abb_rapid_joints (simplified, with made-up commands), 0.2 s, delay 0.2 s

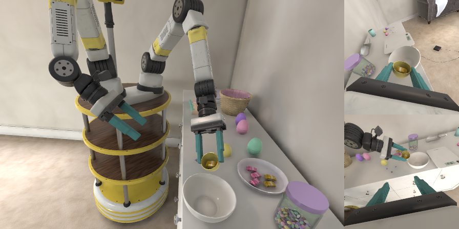R joints 20 17 -14 130 74 48 39, 539 -229 189, 54 55 -64, 71 -71 0, 81. L joints -14 45 -3 106 128 23 -9, 734 -92 117, 59 -52 -62, -81 -38 -44, 56. Camera 961 -473 474, -66 61 -44, 66 75 4
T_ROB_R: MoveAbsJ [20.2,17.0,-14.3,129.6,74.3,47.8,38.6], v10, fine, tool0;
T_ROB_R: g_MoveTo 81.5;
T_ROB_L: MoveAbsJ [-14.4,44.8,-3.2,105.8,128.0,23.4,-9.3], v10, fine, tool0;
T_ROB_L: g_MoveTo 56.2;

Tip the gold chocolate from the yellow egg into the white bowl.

T_ROB_R: MoveAbsJ [20.1,17.1,-14.3,129.5,74.2,47.8,38.8], v10, fine, tool0;
T_ROB_L: MoveAbsJ [-14.7,51.4,3.4,90.6,114.8,11.1,-3.6], v400, fine, tool0;
T_ROB_L: g_MoveTo 46.7;
